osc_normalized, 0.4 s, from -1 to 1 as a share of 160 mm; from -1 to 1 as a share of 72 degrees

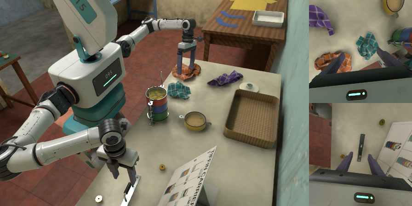R 412 -327 129, 0 0 -100, 100 10 0, 60. L 366 429 132, 5 -24 -97, -21 -95 22, 128. Base. Camera 737 -621 855, -38 65 -66, 89 45 -6

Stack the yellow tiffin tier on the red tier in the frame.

[0.000, 0.000, 0.000, 0.000, 0.000, 0.000, 0.06, 0.058, -0.151, -0.065, -0.068, -0.011, -0.019, -0.99, 0.000, 0.000, 0.000]
